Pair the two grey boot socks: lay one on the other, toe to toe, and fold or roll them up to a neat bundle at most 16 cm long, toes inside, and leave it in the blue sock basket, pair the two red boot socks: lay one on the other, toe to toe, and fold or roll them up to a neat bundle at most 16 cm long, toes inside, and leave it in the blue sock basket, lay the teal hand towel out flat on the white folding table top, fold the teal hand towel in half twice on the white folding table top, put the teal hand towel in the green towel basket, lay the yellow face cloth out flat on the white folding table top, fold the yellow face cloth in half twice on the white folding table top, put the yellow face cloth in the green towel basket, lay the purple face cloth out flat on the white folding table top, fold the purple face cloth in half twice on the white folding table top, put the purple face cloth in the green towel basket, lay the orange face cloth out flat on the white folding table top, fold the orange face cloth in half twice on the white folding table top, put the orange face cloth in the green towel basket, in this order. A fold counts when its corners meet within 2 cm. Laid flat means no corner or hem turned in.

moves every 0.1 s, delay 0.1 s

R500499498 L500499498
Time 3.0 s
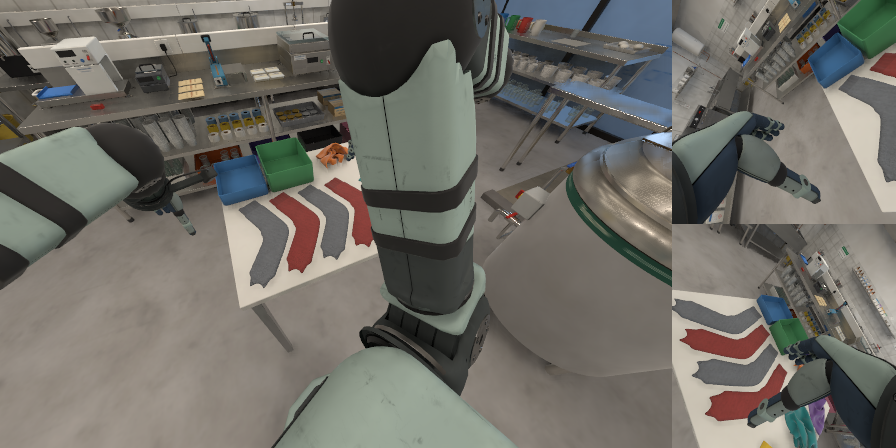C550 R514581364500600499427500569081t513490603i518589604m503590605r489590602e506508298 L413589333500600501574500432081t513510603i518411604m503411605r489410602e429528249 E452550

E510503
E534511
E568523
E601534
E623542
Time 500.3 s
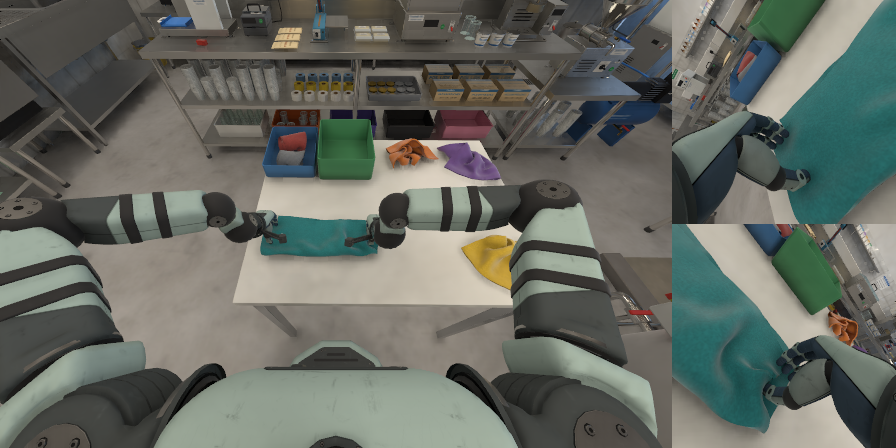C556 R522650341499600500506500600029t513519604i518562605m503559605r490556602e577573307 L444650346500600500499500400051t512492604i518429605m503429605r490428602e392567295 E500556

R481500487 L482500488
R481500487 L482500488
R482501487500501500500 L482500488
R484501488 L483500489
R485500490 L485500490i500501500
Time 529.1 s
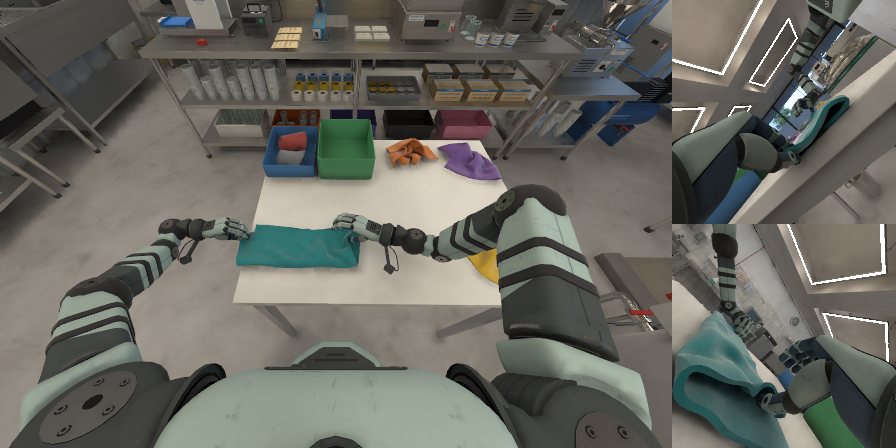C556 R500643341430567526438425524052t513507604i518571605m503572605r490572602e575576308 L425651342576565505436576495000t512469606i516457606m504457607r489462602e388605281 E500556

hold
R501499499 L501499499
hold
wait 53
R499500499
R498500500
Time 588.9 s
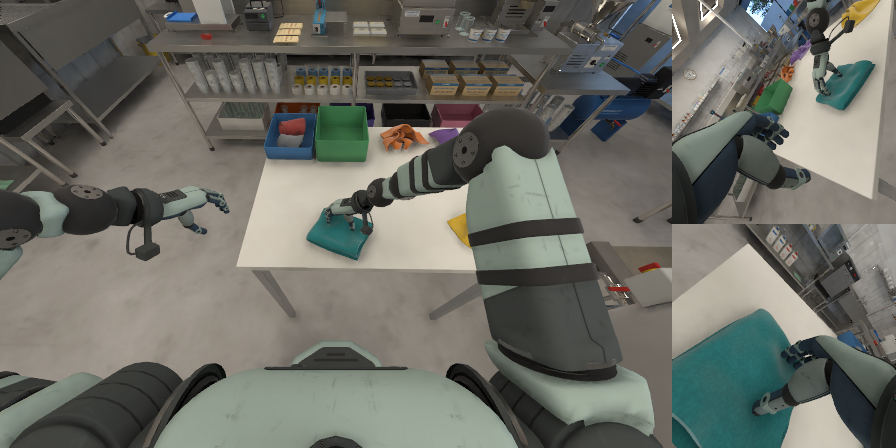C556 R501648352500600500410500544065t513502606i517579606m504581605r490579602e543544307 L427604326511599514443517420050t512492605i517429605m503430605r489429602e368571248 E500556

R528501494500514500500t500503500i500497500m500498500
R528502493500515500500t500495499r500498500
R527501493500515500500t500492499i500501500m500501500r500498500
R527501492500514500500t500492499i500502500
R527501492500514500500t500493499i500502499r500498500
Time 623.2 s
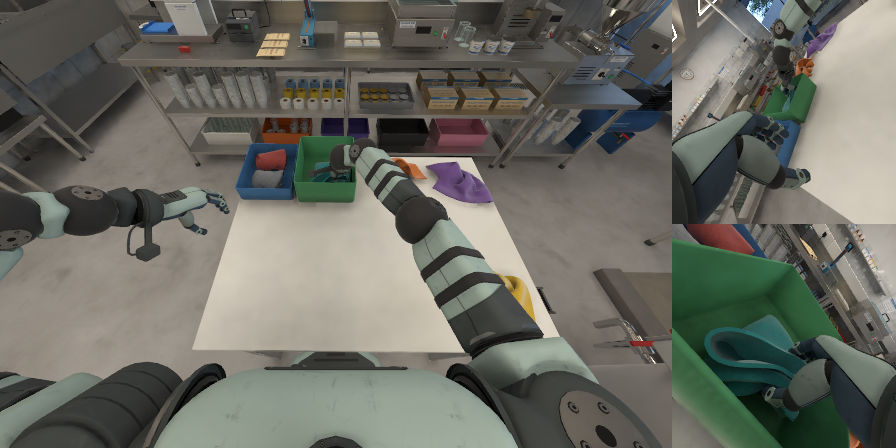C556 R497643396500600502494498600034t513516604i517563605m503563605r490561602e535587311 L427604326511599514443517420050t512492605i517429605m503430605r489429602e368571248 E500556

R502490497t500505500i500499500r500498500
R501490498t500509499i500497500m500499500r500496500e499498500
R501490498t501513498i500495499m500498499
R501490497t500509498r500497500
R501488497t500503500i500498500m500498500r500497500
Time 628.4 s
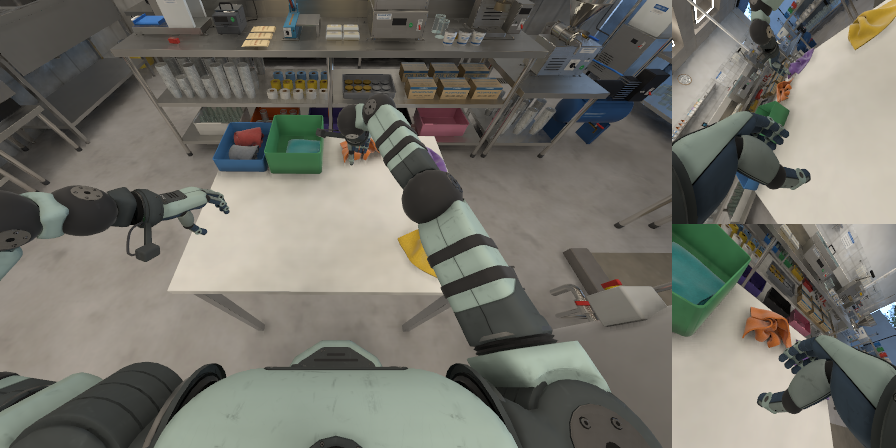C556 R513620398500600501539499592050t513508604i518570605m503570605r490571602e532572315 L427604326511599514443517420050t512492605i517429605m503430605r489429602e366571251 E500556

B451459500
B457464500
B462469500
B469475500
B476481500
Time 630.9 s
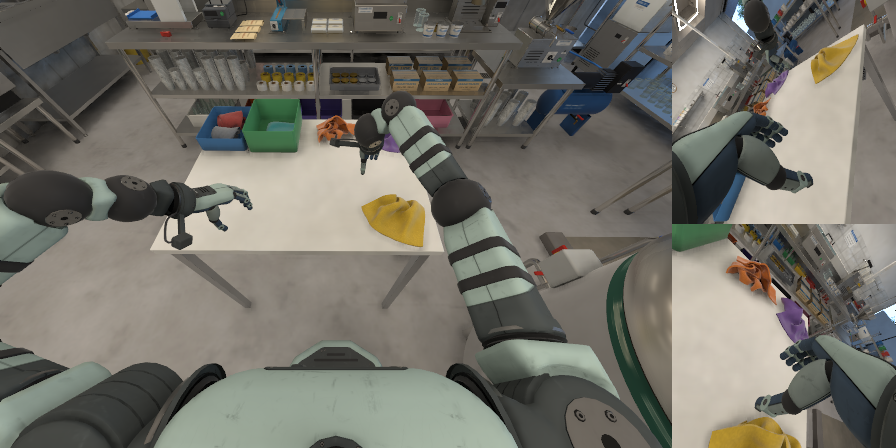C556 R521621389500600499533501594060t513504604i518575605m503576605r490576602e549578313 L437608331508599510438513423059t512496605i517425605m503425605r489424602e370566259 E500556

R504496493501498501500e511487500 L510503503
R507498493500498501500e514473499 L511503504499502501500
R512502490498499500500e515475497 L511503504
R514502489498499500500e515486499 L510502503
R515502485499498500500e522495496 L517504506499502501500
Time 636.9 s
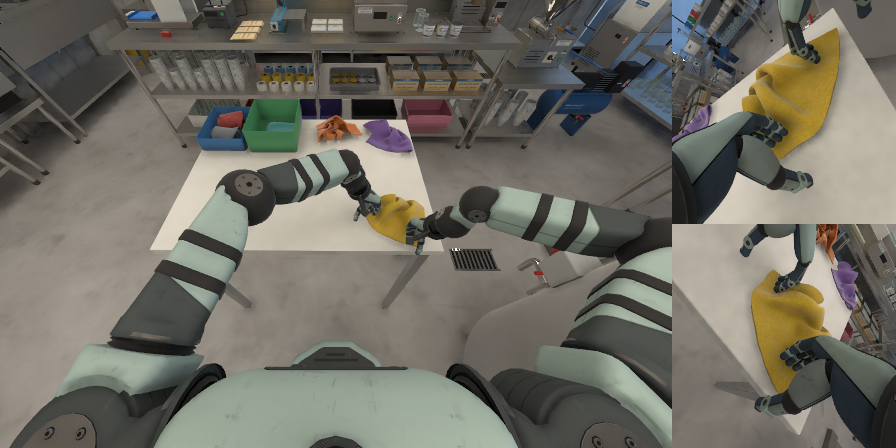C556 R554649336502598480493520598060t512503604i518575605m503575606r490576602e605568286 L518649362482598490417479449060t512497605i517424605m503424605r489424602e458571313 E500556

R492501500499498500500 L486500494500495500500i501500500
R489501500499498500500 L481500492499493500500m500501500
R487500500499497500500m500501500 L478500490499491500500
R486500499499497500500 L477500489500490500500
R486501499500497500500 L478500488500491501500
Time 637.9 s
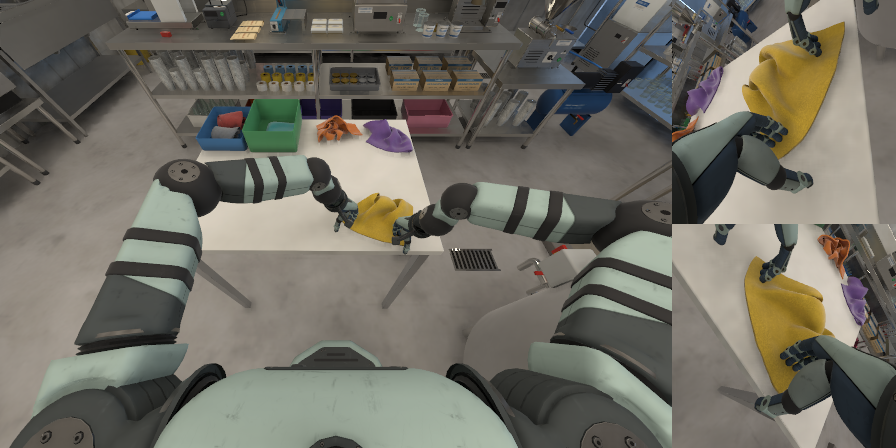C556 R544649336503598480485521597060t512503604i518576606m504575605r490576602e599567292 L500649353486598485434479428060t512497605i518423606m504424606r489424602e436567314 E500556

R485501495499497500500 L479501487499491501500i500501500
R485501494i501500499m500501500 L479501487499490500500
R486501494499498500500 L480501486500490500500m499500500
R486501493499497500500 L480501485500490501500i500501499
R485500493499497500500 L480501485499491501500m499500499
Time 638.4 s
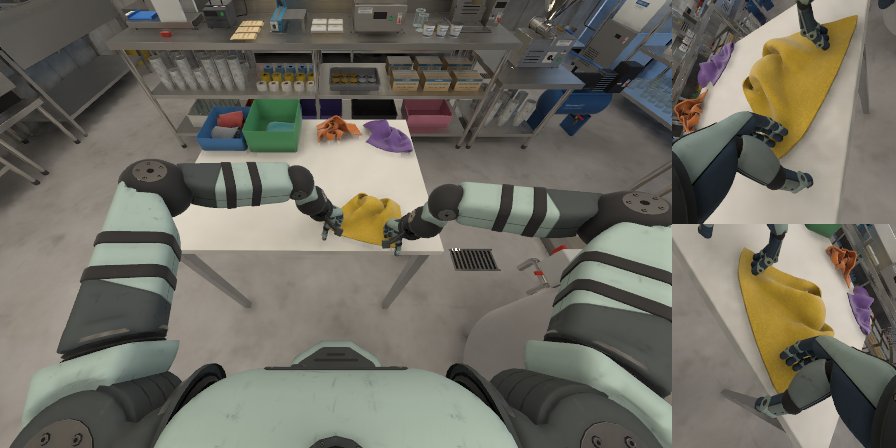C556 R537649334504598479481521596060t512503604i518576605m504576605r490576602e595567296 L490649347489598482447479418060t512497605i518424606m504425606r489424602e426566313 E500556

R485500492500497500500 L481501485499491500500i500501499
R484501492500497500500i499500500 L482500484499490500500
R484501492 L483500482499490501500i500501500
R484500492499498500500 L483501482500490501500
R484501492499497500500 L483501482500490500500
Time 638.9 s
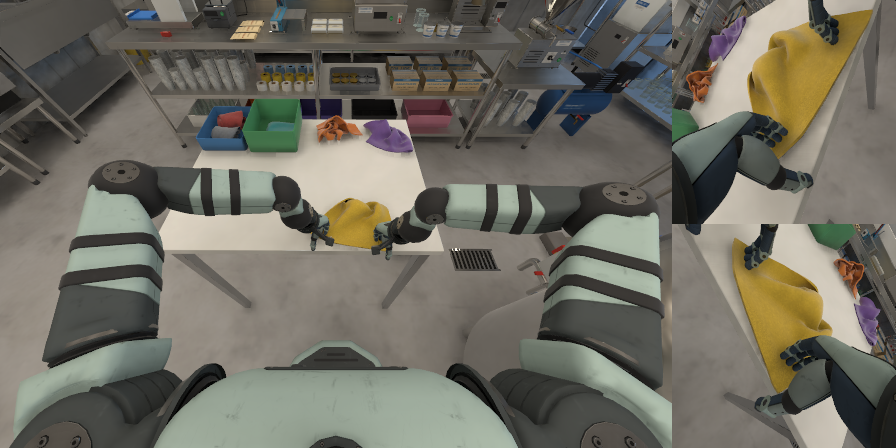C556 R530649331505598480476521595060t512503604i518576605m503576605r490576602e590566300 L481649339492598480463479410060t512497605i518425605m503425605r489424602e419564310 E500556

R483501492500497500500 L484500481500490500500m500500501
R484501492500498500500 L485500481499491501500
R485501492499498500500 L487500483499492501500
R489501493499498500500i501500500 L490501487500494500500
R492501495 L493501491500496500500i500500501
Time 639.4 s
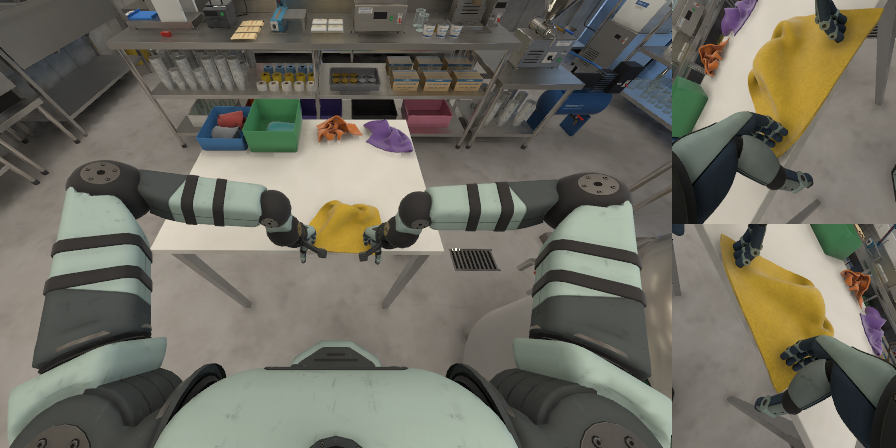C556 R522649328506598480472521594060t512503604i517576605m503576605r490576602e584565304 L474649330495598479479479405060t512497605i518425605m503424605r489424602e414563309 E500556

R496501497m500500501 L496500494
R498501498
Ri500500501
hold
hold
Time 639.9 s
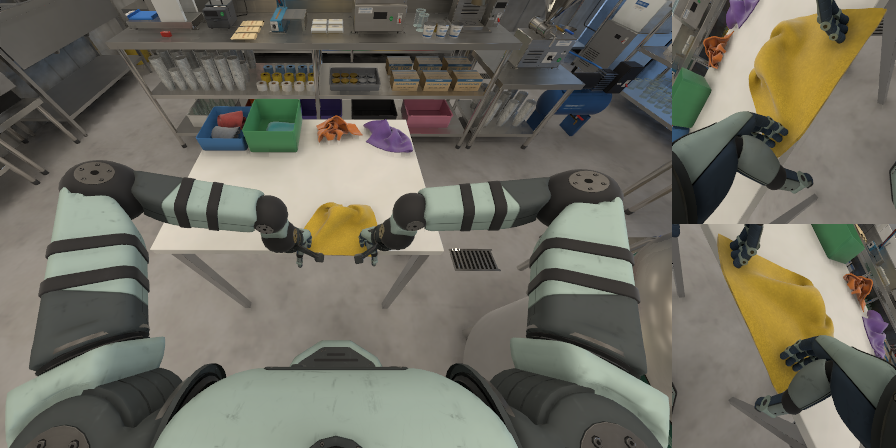C556 R520649327506598480471521593060t512503604i518575606m503575605r490576602e582565305 L472649327496598479482479404060t512497605i518424606m503424605r489424602e413562308 E500556

hold
Rm500501500
R500501498
Ri500500499 L500501498
R500501497 L500501497i500500499
R500501496i500500499 L500500495
R500501495 L500501494m501500499
R500501495500499499500 L500501494
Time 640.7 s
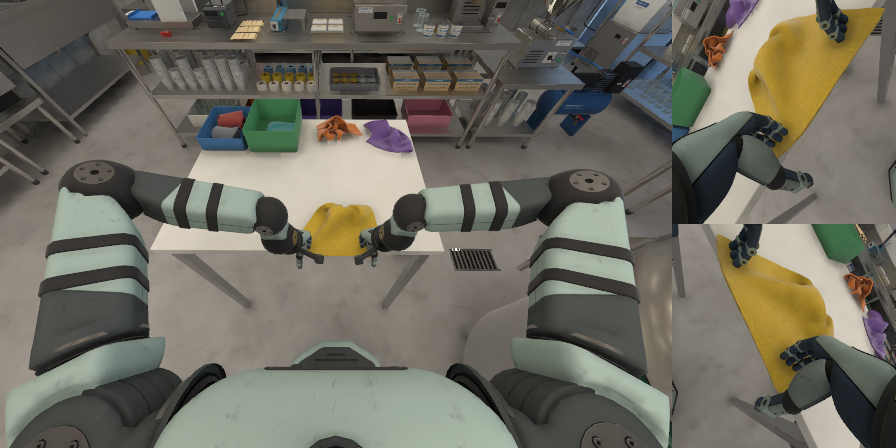C556 R520649326506598480471521593060t512503604i518576605m503576605r490576602e582565305 L472649326496598479482479404060t512497605i518424605m503424605r489424602e413562308 E500556

R500501495 L500500495
R500501496 L500500496
R501501497 L501500496m500500501
Ri500500501m500499500 Li499501501m499500501
hold
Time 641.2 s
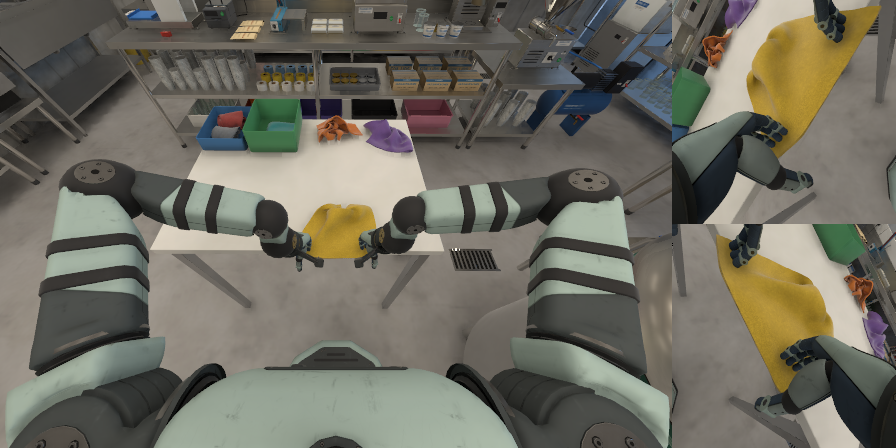C556 R520649325506598480470521593060t512503604i518576605m503576605r490576602e582565305 L472649324496598479482479404060t512497605i518424605m504424605r489424602e413562308 E500556

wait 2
Li500501500
hold
Li501501500
hold
Le507485500
Le516472500
Ri500500499m501499500 L500501499e522468499
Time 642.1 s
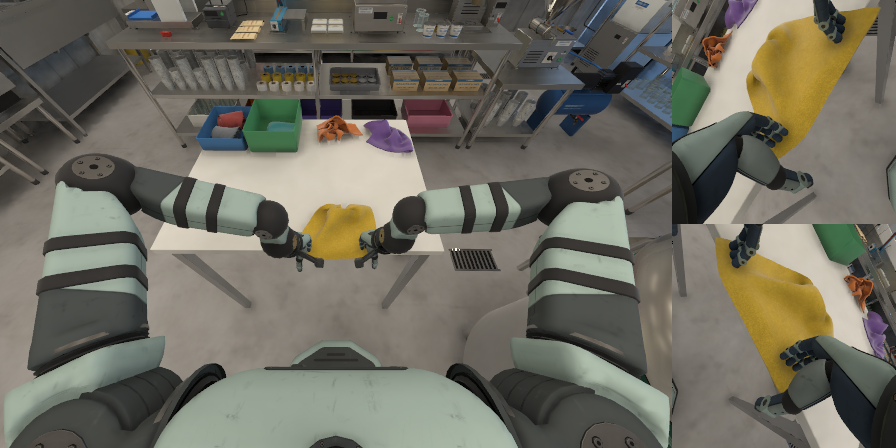C556 R520649325506598480470521593060t512503604i518576606m503576605r490576602e582565305 L472649324496598479482479404060t512497605i518425606m503425605r489424602e415560308 E500556

Le523468497
Ri500499499 L499500499e526468495
Ri500499500 Le529470494
L499501499m500499500e532474494
Rm500500501 Le535476493
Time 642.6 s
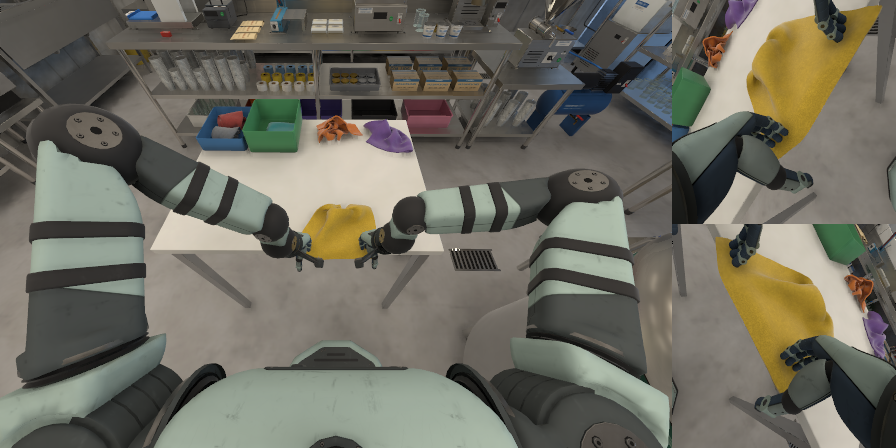C556 R520649325506598480470521593060t512503604i518575605m504575605r490576602e582565305 L472649324496598480482479404059t512497605i518425606m503425605r489424602e427542306 E500556

L499501498499499501500e537479492
Li500499499e539482490
Ri500500501m499501500 L499501499e540485489
R500500498500501500500 L498500499501500500500e532490490
R500499498502501501500 L498499499503501499500e516496495
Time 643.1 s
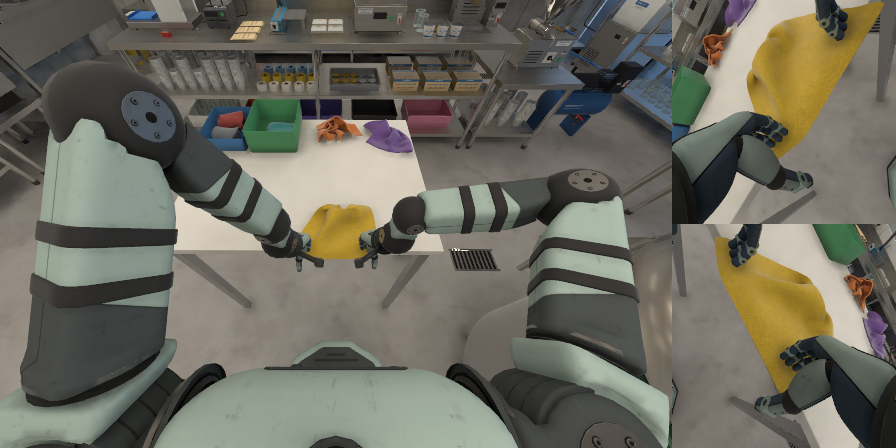C556 R520649325506598480470521593060t512503604i518576605m504575605r490576602e581565305 L472649324496598479482479404060t512497605i518425605m503424605r489424602e447531301 E500556

R501497498505500501500 L499497498506502498500i499500501e504498498
R501495498509500503500 L499495498509503498500
R501495498512501504500 L499496498513503497500
R501498498515501505500 L499499498516503496500
R500502498517500506500 L499502499518503496500
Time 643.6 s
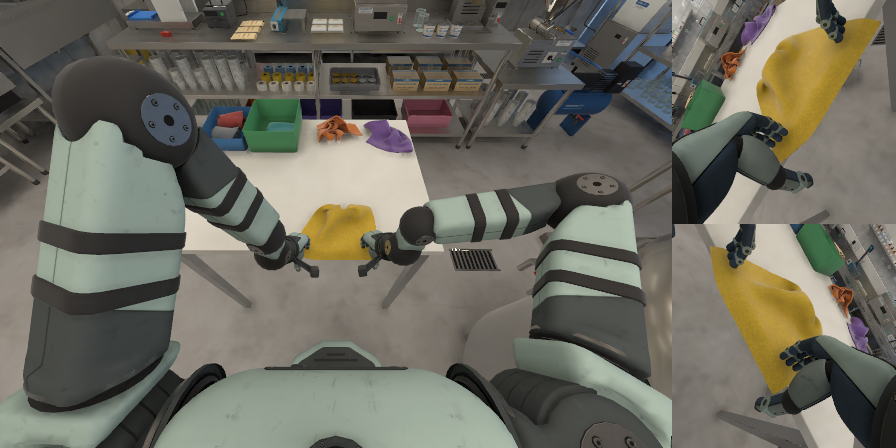C556 R520647325501600495471505596060t512503604i518575606m503576605r490576602e584565303 L471647324499600496478496403060t512497605i517424606m503424605r489424602e451529299 E500556

R499504499518499506500 L499504500518503495500
R497505498516499506500 L500504501516502495500
R498504499513500505500e532534475 L500504501514502496500
R500502499510501503500e527527475 L500504500512502497500
R502499501507501502500 L500503500510501498500
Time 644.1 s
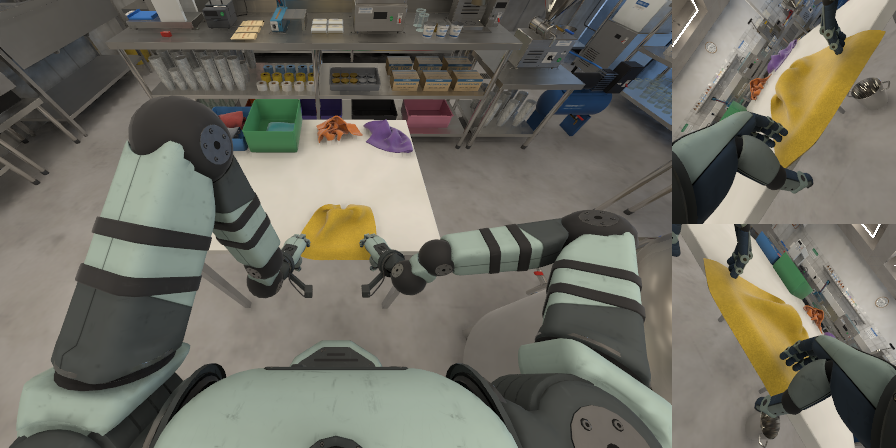C556 R520650325493597522471477593060t512503604i518575606m503576605r490576602e595578296 L471649326507597524474525407060t512497605i517424606m503424605r489424602e455540305 E500556

Re513519485 Le497513508
Re512526482 L499500500502500499500e504503502
Re510528482 Le505500500
Re507525483
R498499499e505524484
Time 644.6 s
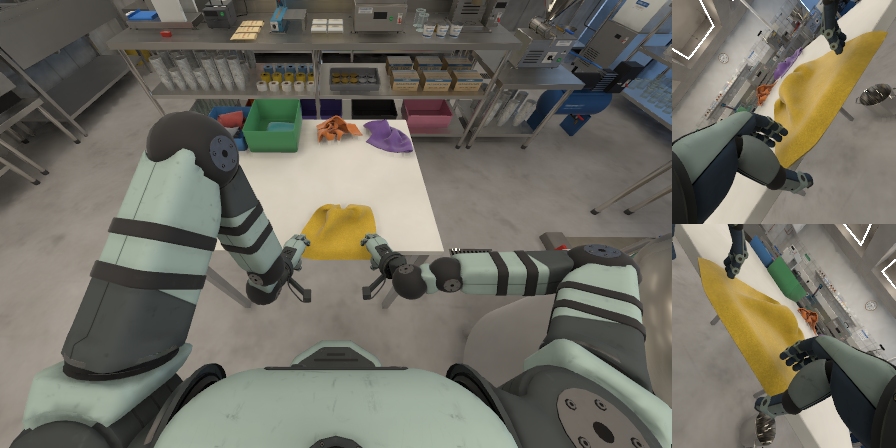C556 R520650326492596526472473592060t512503604i518575606m503576605r490576602e602590287 L471650326509595531474532409060t512497605i517424606m503424605r489424602e453545308 E500556

Re503524484
Re502524484
Re501523484
Re500523484
Re499522484
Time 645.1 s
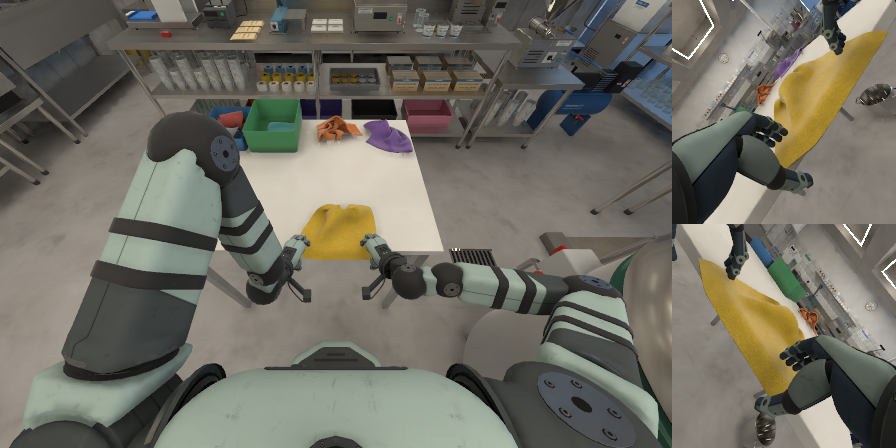C556 R520650326492596526472473592060t512503604i518575606m503576605r490576602e604602279 L471650327509595531474532409060t512497605i517424606m503424605r489424602e454545308 E500556

R499499499e497523483
Re496523482
Re494523482
R499499500e492524481
Re490525480
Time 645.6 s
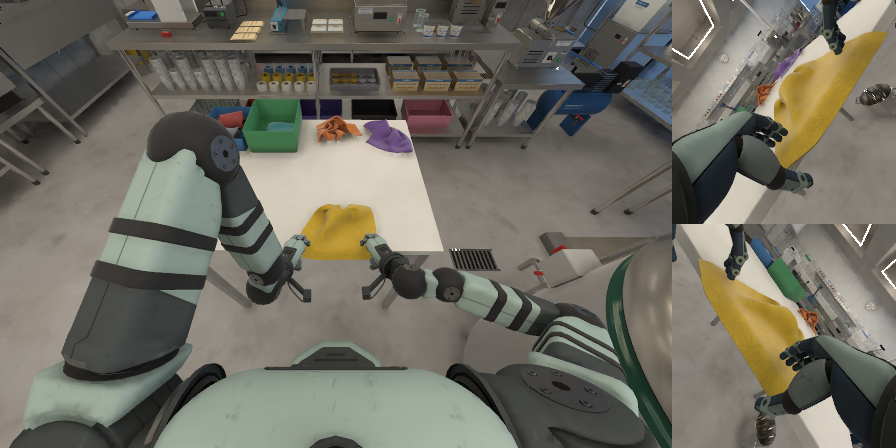C556 R520650326492596526471473592060t512503604i518575606m503576605r490576602e602614269 L471650327509595531474532409060t512497605i517424606m503424605r489424602e454545308 E500556

Re489524480
R499499499e487524479
R499499499500501501500e484525478
Re481525477
R499499500501500500500e479524477
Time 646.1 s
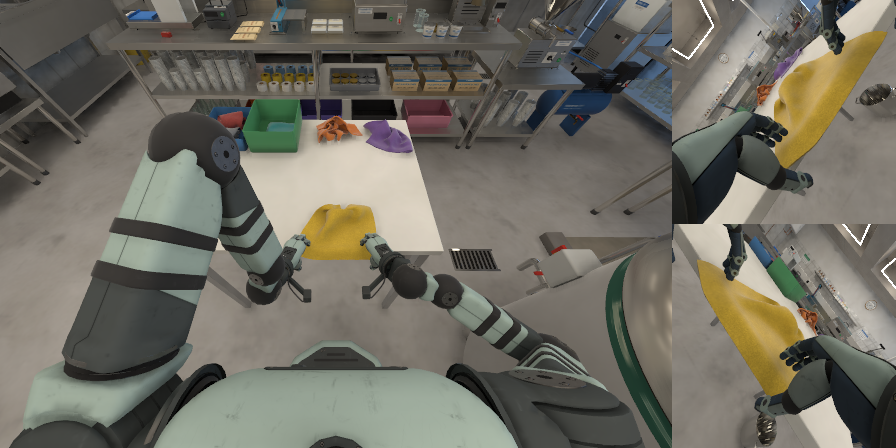C556 R520650326491596526472473592060t513503604i518575606m503576605r490576602e596627258 L471650327509595531474532409060t512497605i517424606m503424605r489424602e454545308 E500556

R495498500503499501500e489512486 L500500499502500499500
R496499500505499502500e505497497 L500501499504501499500
R502502500507501501500e512490502 L500502499505501499500
R504504500507501501500e507493500 L500502500505501499500
R503504500507501501500e502498498 L500501500505500498500
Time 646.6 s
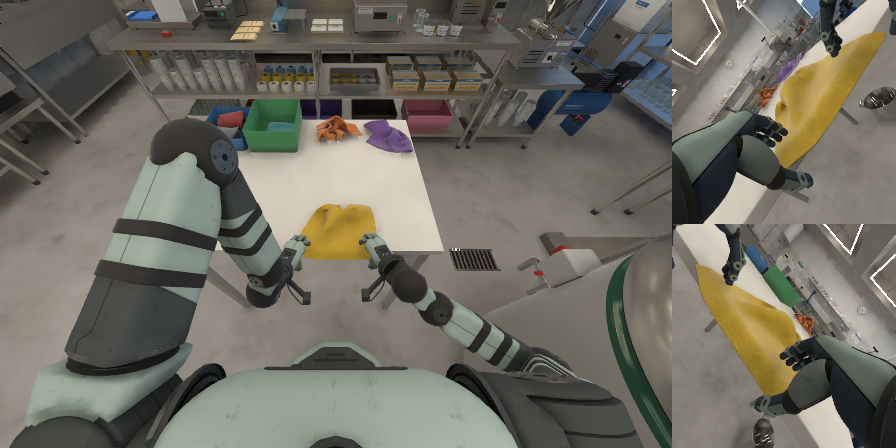C556 R519650326489594532472466590060t513503604i518575606m503576605r490576602e593631252 L471651327511593535474537411060t512497605i517424606m503424605r489424602e452548309 E500556

R501502500507501502500e499501497 L500501499505501498500
R500502499507501502500 L499502499505501499500
R500502500509501503500e499502496 L501503500508501498500
R499504501513501504500 L501504502512501496500
R499505502517500504500 L500505503516501495500
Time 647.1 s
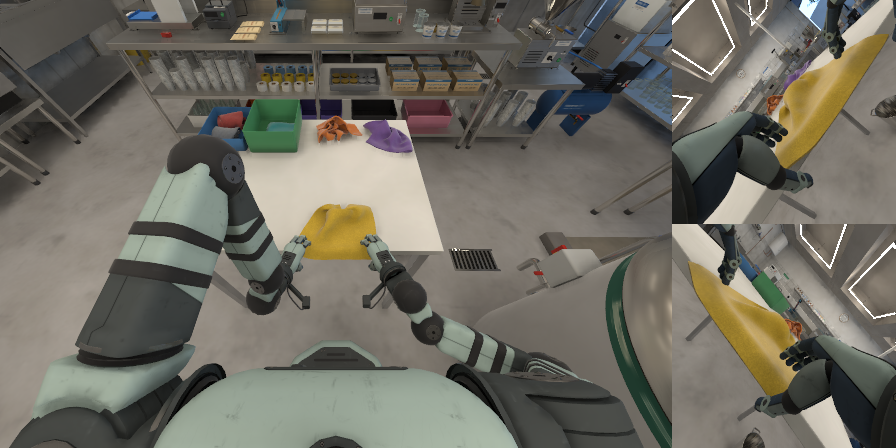C556 R519651327485588545475452584060t513503604i518575606m503576605r490576602e594631250 L471652328514588546474548416060t512497605i517424606m503424605r489424602e451555312 E500556

R498506502518500505500 L501506503518501494500
R498506502517500505500 L502506503517501494500
R497504503515500505500 L502505503515501495500
R497503502512500504500 L502504502512501496500
R498502501509500503500 L501503501508501497500e511515498
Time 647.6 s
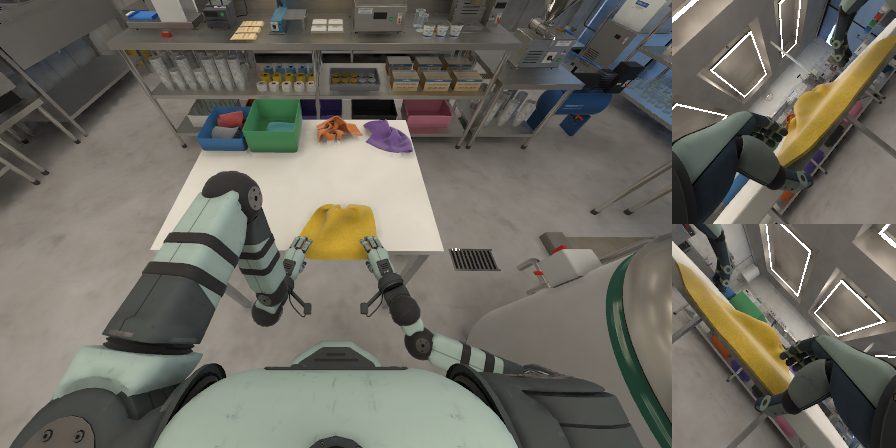C556 R518654330478570569480428566060t513503604i518575606m503576605r490576602e592633245 L472654331523569569478572435060t512497605i517424606m503424605r489424602e452573314 E500556

L500501500505500498500
Le506503499
hold
hold
R499499500501500500500
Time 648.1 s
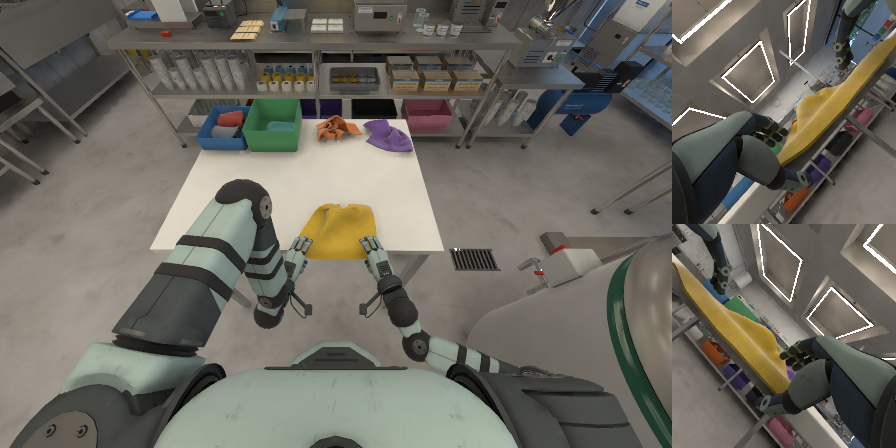C556 R518654330477565572481424562060t513503604i518575606m503576605r490576602e591634245 L473654331525564573480577439060t512497605i517424606m503424605r489424602e456577313 E500556

hold
hold
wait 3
L500500500
hold
hold
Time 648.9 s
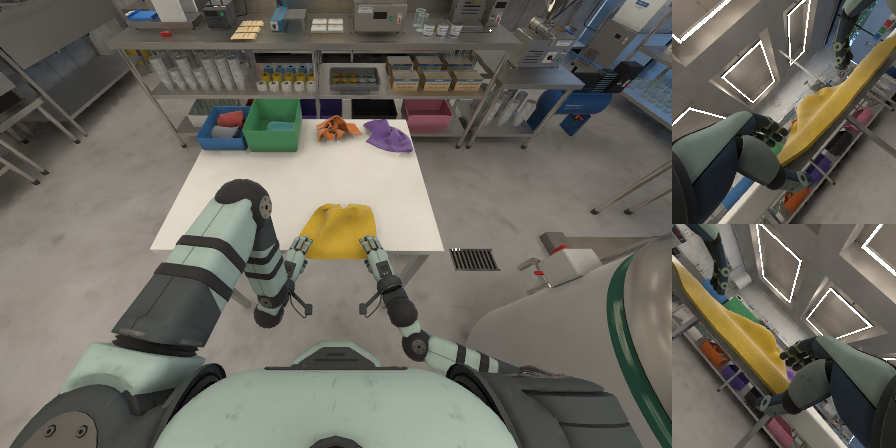C556 R518654330477565573481424562060t513503604i518575606m503576605r490576602e591634245 L473654331524564573480577439060t512497605i517424606m503424605r489424602e456577313 E500556

L500499499
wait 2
R499500501 L500500501
R499501503 L501501502
R498502504 L501502503
R498502504 L501502503
R497501503 L501501503
